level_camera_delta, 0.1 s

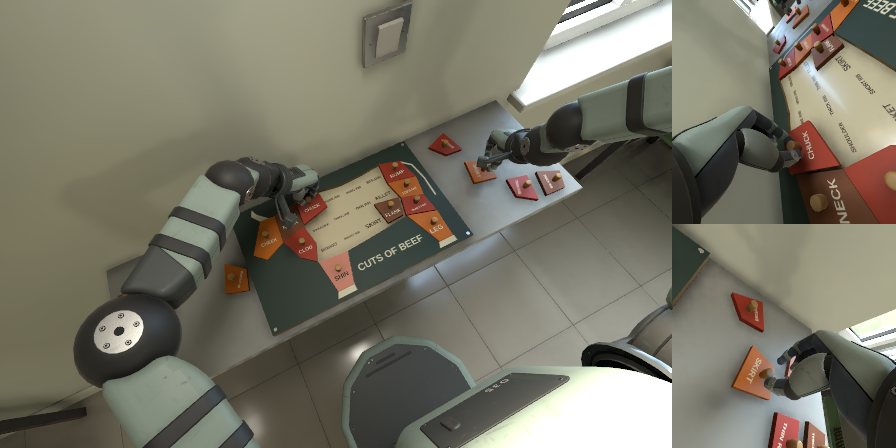R 319 606 429, 0 100 0, 7 0 100, 13, tips 12 21 105, 13 58 105, 5 36 62, -9 34 55. L -99 599 341, -2 100 -1, -68 -2 -73, 4, tips 13 -26 105, 13 -48 106, 5 -36 60, -8 -34 53. Base. Camera 649, -6 91 42, 100 6 0

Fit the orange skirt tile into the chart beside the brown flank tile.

R500503499500500500501t500500500i499500500m500500500r500500500 L500501501499500500496t500497499i500503499m500500500r500500500 B500500500
